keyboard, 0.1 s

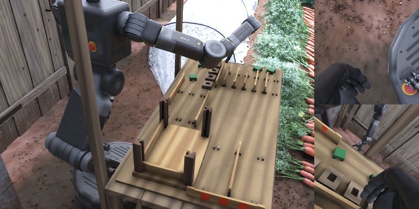R 333 717 1418, 0 100 0, -93 0 38, 17, tips 15 31 125, 21 62 126, 4 62 125, -13 63 121, -27 65 110. L -387 1261 1618, -41 76 -50, -49 -65 -58, 42, tips 15 -18 125, 21 -75 125, 4 -75 125, -12 -76 122, -27 -78 109. Base. Camera 1672, -1 57 82, 100 1 0

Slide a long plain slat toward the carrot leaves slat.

R> d1 f1 w4 q3 x1 L> x1
